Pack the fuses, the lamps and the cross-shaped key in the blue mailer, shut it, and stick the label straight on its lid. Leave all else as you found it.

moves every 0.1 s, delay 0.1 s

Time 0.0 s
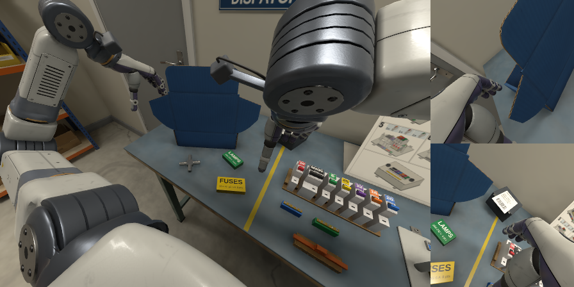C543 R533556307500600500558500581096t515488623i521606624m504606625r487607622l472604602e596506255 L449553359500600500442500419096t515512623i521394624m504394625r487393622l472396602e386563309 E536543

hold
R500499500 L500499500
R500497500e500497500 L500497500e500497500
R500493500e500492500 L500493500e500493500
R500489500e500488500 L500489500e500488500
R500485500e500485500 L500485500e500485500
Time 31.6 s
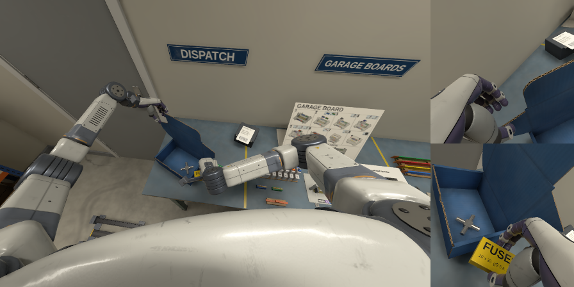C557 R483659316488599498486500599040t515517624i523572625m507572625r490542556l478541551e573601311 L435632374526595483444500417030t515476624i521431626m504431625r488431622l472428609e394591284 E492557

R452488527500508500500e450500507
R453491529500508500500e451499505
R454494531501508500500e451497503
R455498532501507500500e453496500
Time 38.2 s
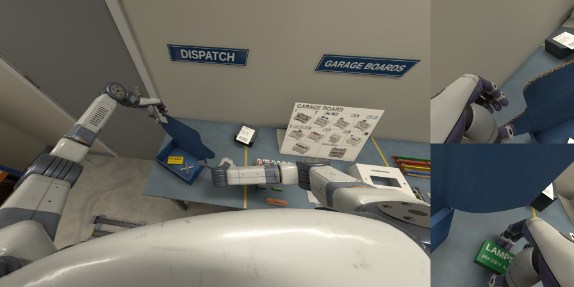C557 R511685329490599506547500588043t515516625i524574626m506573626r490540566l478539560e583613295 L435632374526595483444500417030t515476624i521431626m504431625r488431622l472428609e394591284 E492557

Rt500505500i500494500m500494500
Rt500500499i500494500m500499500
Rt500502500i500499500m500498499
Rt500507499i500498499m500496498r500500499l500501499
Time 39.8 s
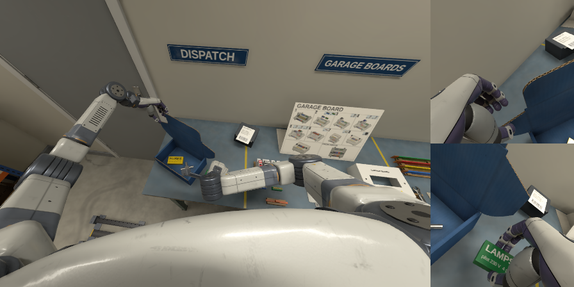C557 R493660312489599504527499596035t515519624i523569626m506568626r490541557l478541552e574612300 L435632375526595483444500417030t515476624i521431626m504431625r488431622l472428609e394591284 E492557

R448485516499477500500r500501499l500501499e469486522
R449489523499478500500e471484521
R451493529500479500500e473483520
R452496532500479501500r499501499e475482518
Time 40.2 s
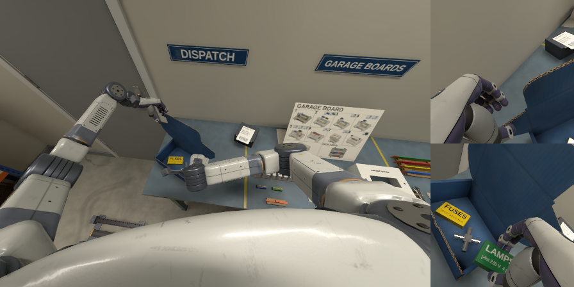C557 R476656318489599500500500600035t515519624i523569626m506568626r490542556l478542551e565608306 L435632374526595483444500417030t515476624i521431626m504431625r488431622l472428609e394591284 E492557

R454499535500480501500e476482517
R456501537500480501500e476482514
R457505538500479501500e475483512
R459509539500478501500e474484510
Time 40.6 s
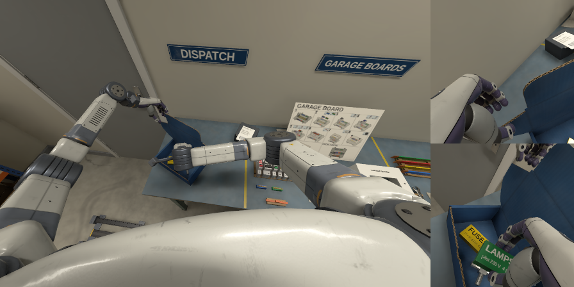C557 R455656333490599496469500595035t515519624i523569626m506568626r490543556l478542551e552599314 L435632374526595483444500417030t515476624i521431626m504431625r488431622l472428609e394591284 E492557

R467516533500479501500e477488506
R476521526500481501500
R487517515500488501500
hold
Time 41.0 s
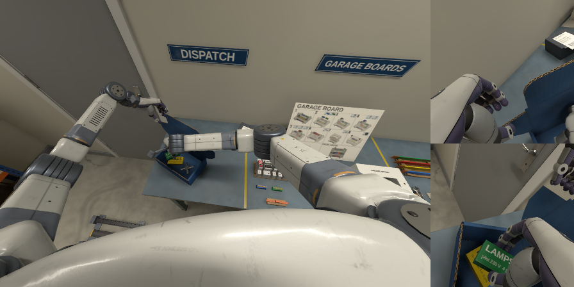C557 R445662342491599493447501585035t515519624i523569626m506568626r490543556l478542551e545596316 L436632374526595483444500417030t515476624i521431626m504431625r488431622l472428609e394591284 E492557

hold
hold
hold
R500514500
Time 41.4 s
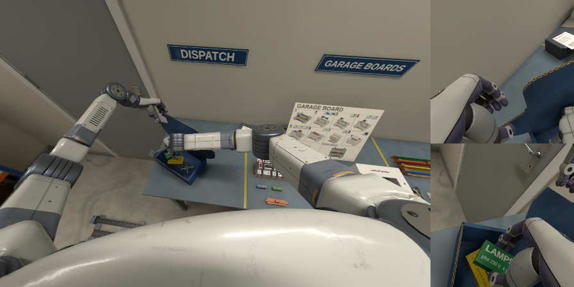C557 R444663343490599493446500584035t515519624i523569626m506568626r490543556l478542551e543596316 L435632374526595483444500417030t515476624i521431626m504431625r488431622l472428609e394591284 E492557

R500527500
R501534499t499512498i500494498
R501530500
R501524500
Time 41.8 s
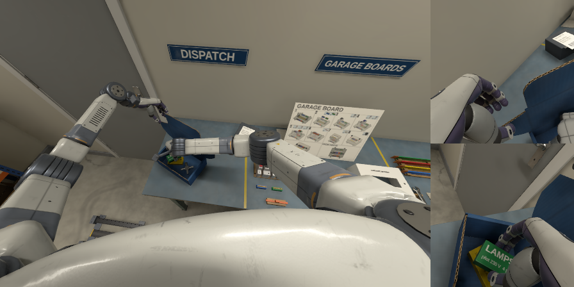C557 R445673343490599493446500584035t515519624i523569625m506568626r490543556l478542551e542599313 L435632374526595483444500417030t515476624i521431626m504431625r488431622l472428609e394591284 E492557

R500518500
R500512500e497509492
R500508500e498509492
R500504500
